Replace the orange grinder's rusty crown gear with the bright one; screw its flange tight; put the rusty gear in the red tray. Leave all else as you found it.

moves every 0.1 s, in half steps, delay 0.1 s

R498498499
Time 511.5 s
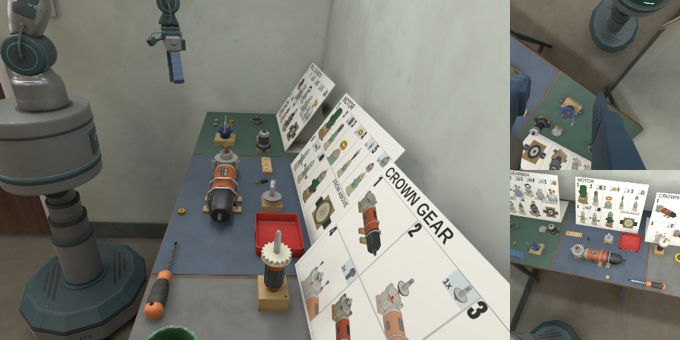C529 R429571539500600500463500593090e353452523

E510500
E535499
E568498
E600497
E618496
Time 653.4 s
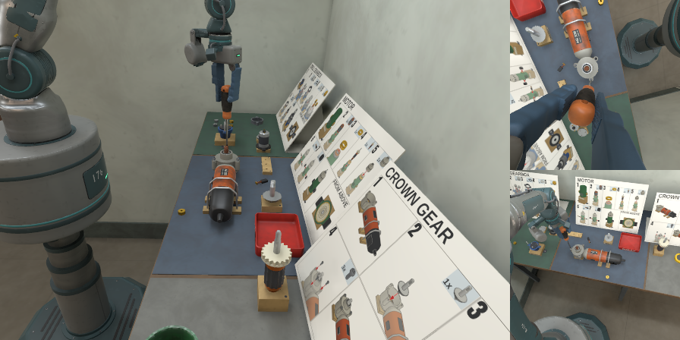C529 R478570482502600498422503562031e396456465

R511496511500620497500
R514496509499620497500
R513496505501622498500
R514498502500622498500
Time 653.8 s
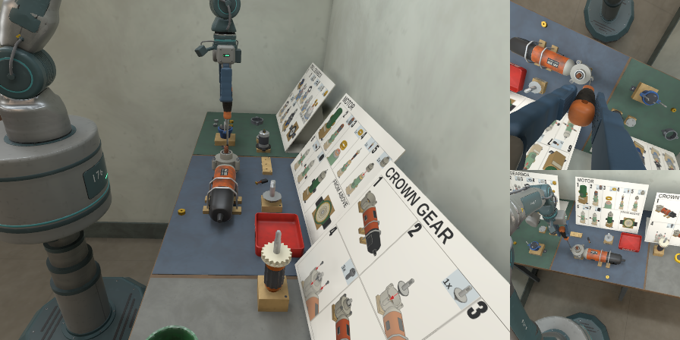C529 R481569485501600497508503600031e400458467

R514498497500620498500
R513498494499620498500
R513498490499620498500
R512496489501622499500
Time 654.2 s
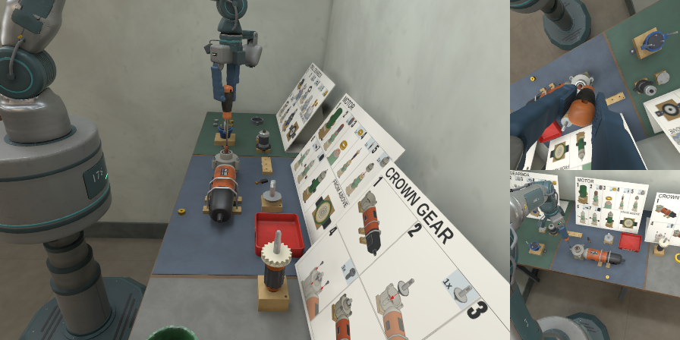C529 R484570484499600497574503567031e402460467

R508496486501622498500
R504496484500612500500
R500498488498572500500
R500498494498528500500
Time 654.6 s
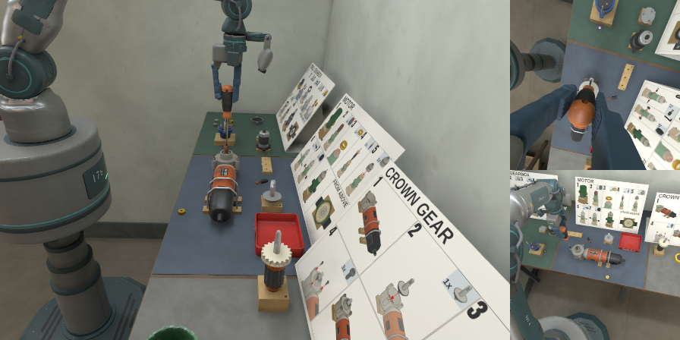C529 R486569481498600499599502488031e404461465

hold
R498496500500500500500
R498498500
R498502498
R496506499
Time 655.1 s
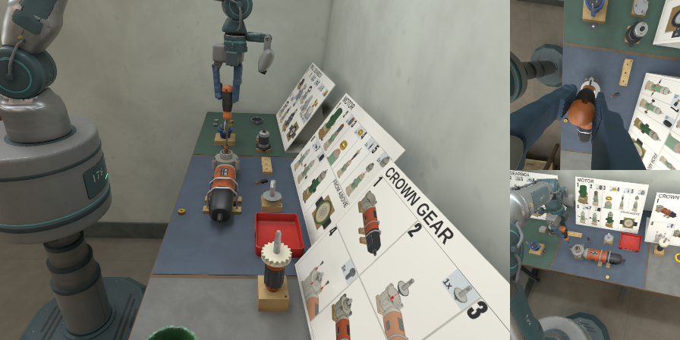C529 R486569481498600499599502486031e404461465

R496508499
R496508501500494500500
R495506507502454502500
R491508511502408502500
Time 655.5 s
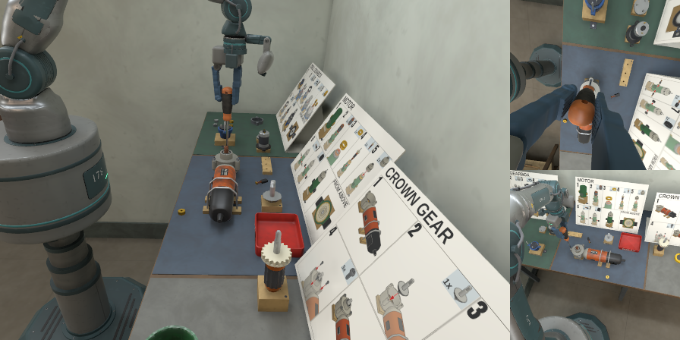C529 R486571481498600499600502490031e405461466

R488508514502382502500
R485508514502378502500
R483508510503378503500
R481508506502378504500
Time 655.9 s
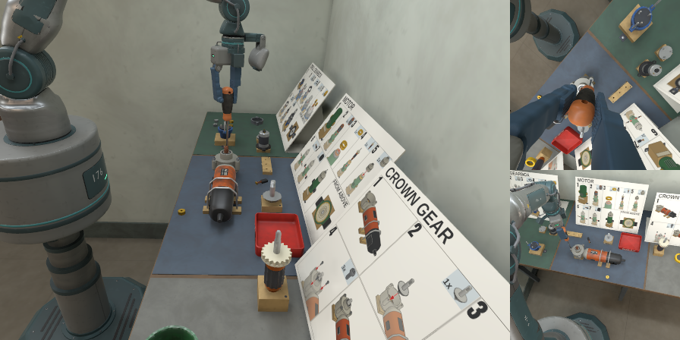C529 R484571484499600497575503566031e403461467

R479508501503378503500
R478508499502378503500
R479508494501378504500
R481508492500378504500
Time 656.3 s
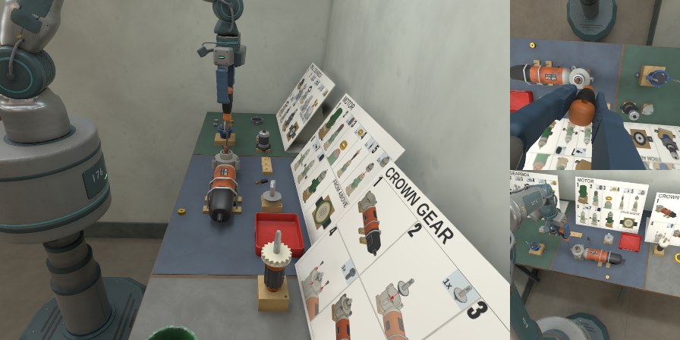C529 R480571485501600496499504600031e400459467

R484508486500378504500
R486508485499378504500
R490508482498378503500
R493508482497378503500
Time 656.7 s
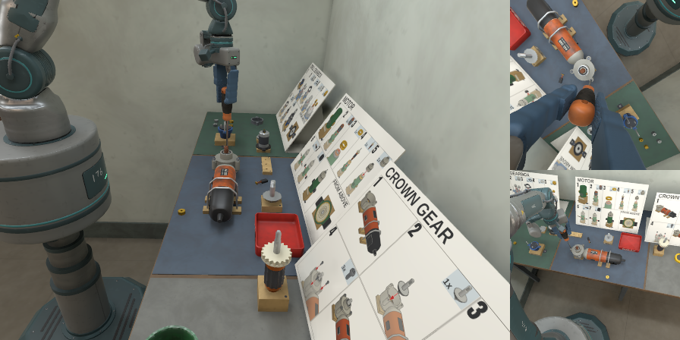C529 R478571483502600497430504572031e398457466

R497508481498378501500
R501508480498378501500
R506508483498378500500
R509508485498376500500
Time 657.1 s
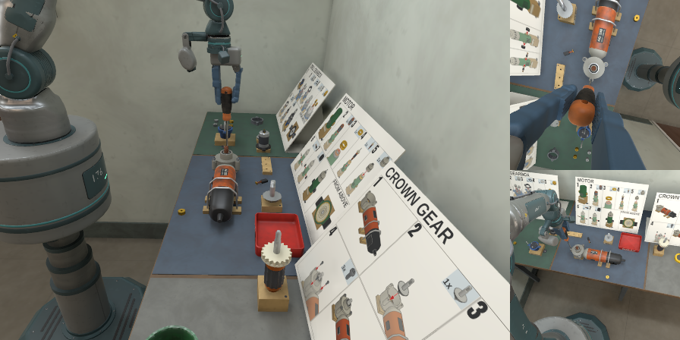C529 R477571479503600499400503493031e396457464

R512508489499376498500
R514508492499378497500
R517508496500378497500
R517506500500386497500
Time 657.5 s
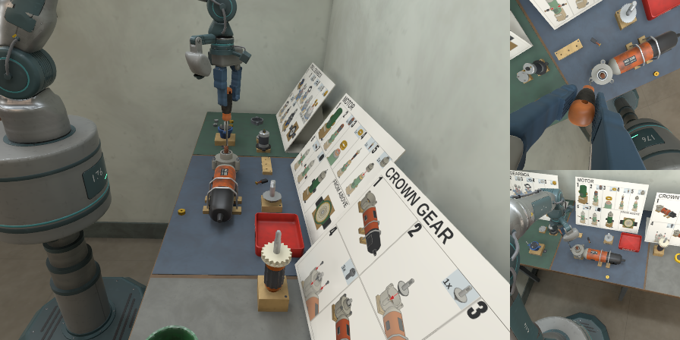C529 R480571476502600501441502419031e398457462

R510496502500426496500
R502488502501470496500
R498486502
R498488500502508496500
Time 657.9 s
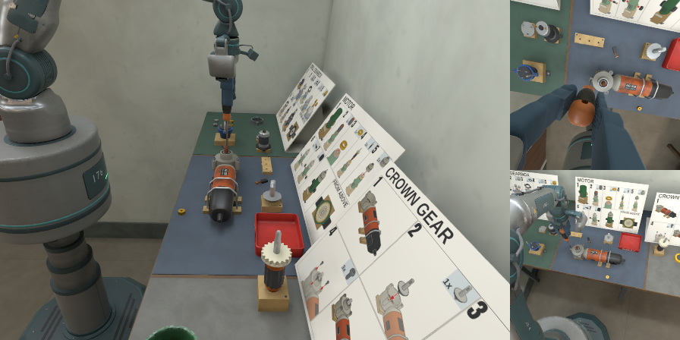C529 R482570476501600502492502400031e400458462

R490496499500548498500
R484498500500592500500
R480496502500616502500
R481496506501620502500
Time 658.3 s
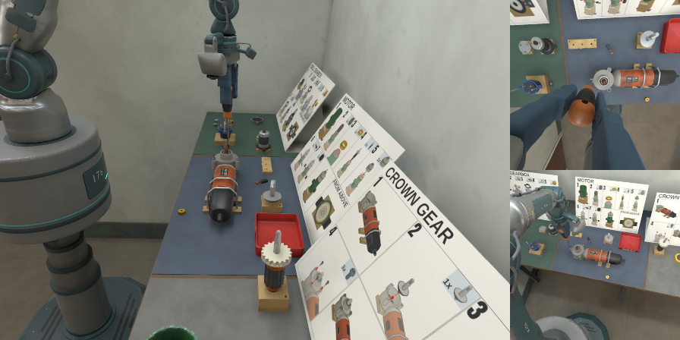C529 R480569477504600501450503413031e397457462

R484496509501620502500
R487498512501620501500
R489498515502620501500
R491498516502620499500
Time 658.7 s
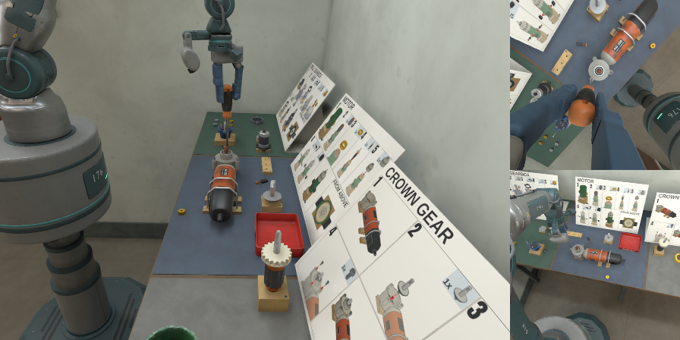C529 R478569478503600500404503471031e396456463

R497498516502620498500
R500498514502620500500
R504498516502622499500
R507498515502622499500
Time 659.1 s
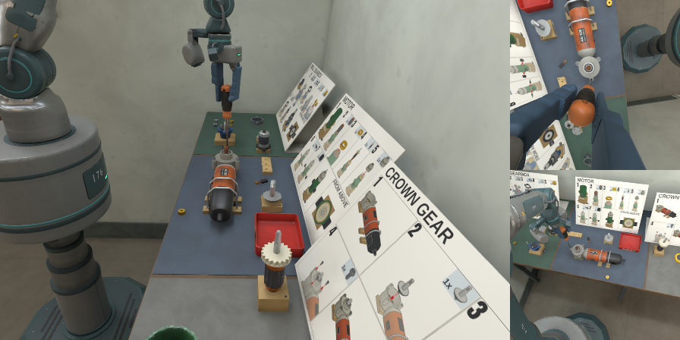C529 R478569482502600498422503562031e397457465

R510496513500620497500
R512496508501620498500
R513496505501622498500
R514498500500622498500
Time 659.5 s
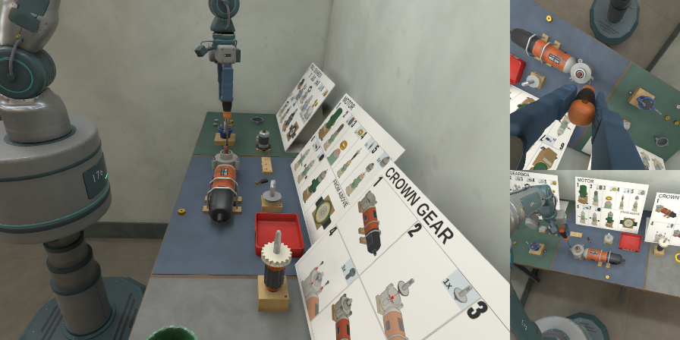C529 R480569485501600497497503600031e399458467

R516498497500620498500
R515498493499620498500
R513498490500620500500
R509496489500622500500
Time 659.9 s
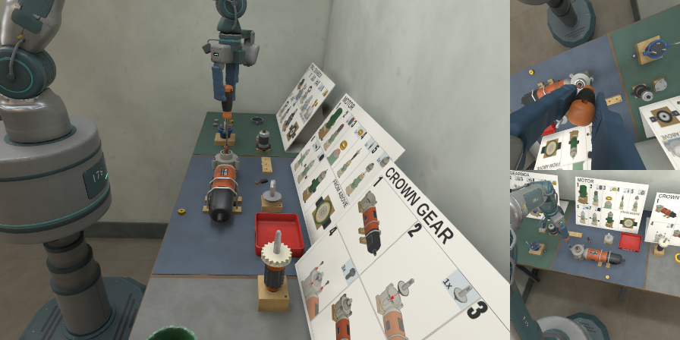C529 R483569484499600497567503574031e402460467

R508496486500622497500
R504496484499612497500
R500498488500572500500
R498498494500528500500
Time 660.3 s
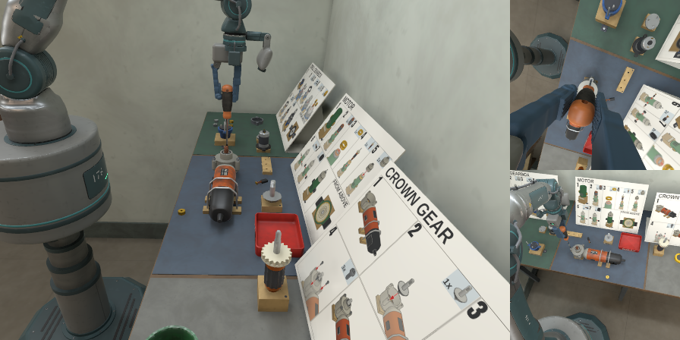C529 R485569481498600499600502492031e404461465

R498498500
R498496502500500500500
R498496500
R498498498
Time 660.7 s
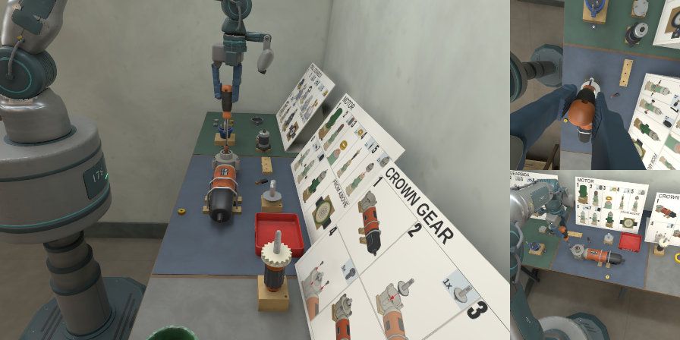C529 R485569481498600499599502486031e404461465

R497502496
R497506496500502500500
R498508498
R498508500500492500500
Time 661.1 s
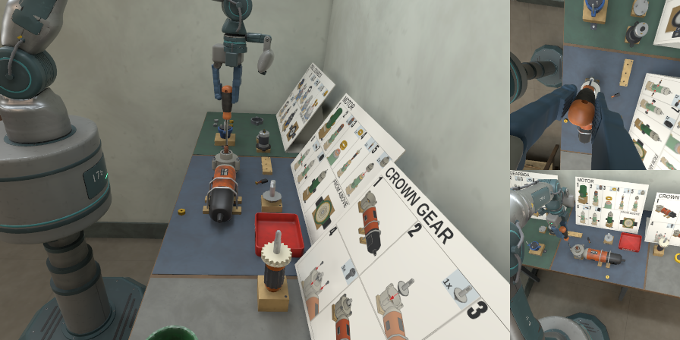C529 R486570481498600499599502485031e405461465

R495508507500452502500
R491506511500408502500
R486508514500382502500
R484508511502378502500
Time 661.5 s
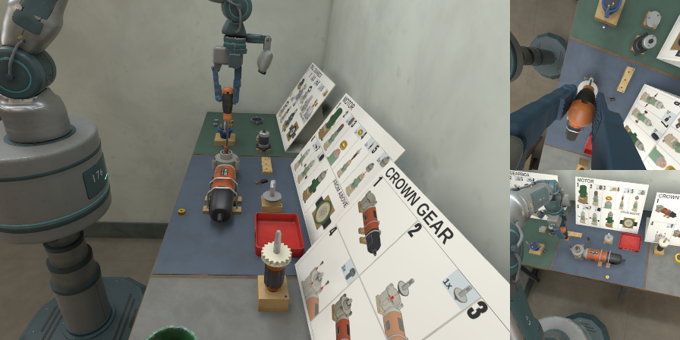C529 R485571483498600498596502528031e404461467

R482506508503378503500
R482506505502378504500
R479506501501378504500
R480506498502378503500
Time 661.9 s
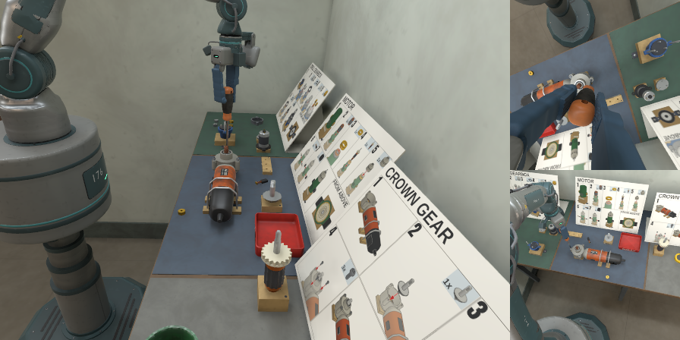C529 R482571485500600497541503591031e402460467

R479506494501378504500
R481506490500378504500
R484506486500378504500
R486506485499378504500
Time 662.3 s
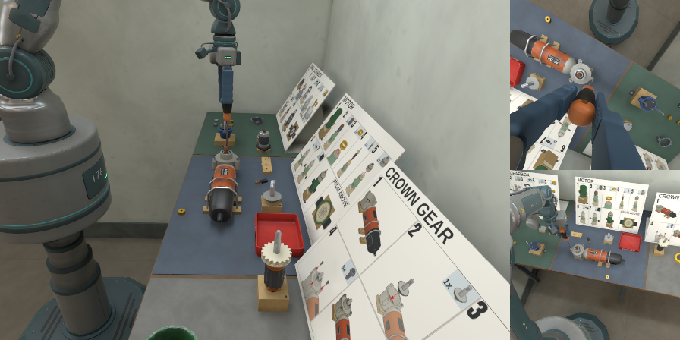C529 R479571484502600497457504590031e398458466

R490506482498378503500
R493508482497378503500
R497508481498378501500
R501508480497378499500
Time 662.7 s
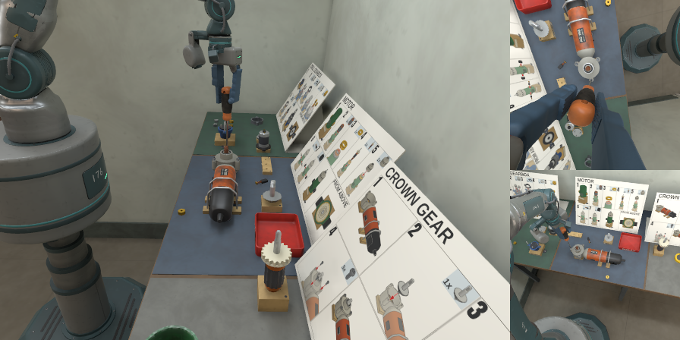C529 R477571481503600498407503536031e397457465

R505508481498378500500
R509508485496378500500
R512508489497378497500
R512508491499378497500
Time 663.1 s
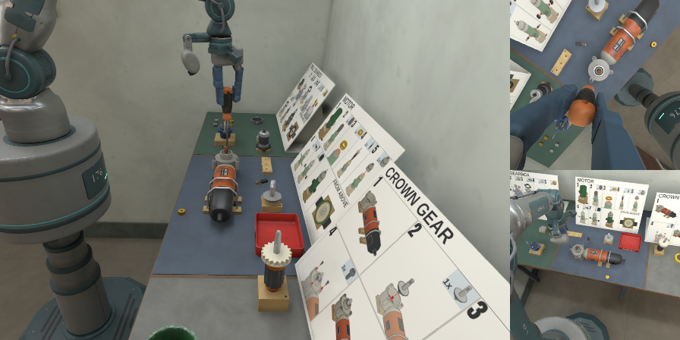C529 R479571477503600500418503443031e398457463

R515508495500378497500
R516506498500386497500
R511496500501426497500
R502486502501470496500
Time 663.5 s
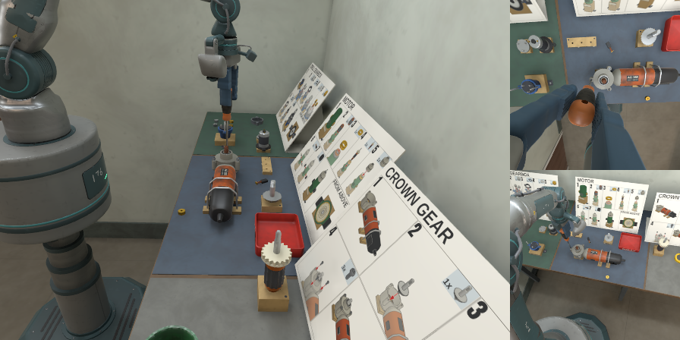C529 R482571476501600502478502402031e400458462

hold
R498488500
hold
hold
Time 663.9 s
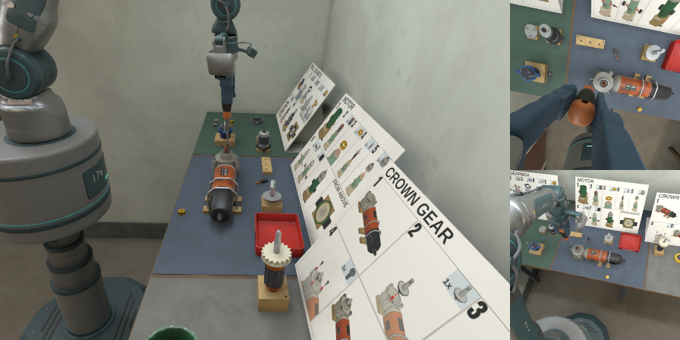C529 R482569476503600503491503400031e399457462

hold
hold
R496484502
R494470503498502498500
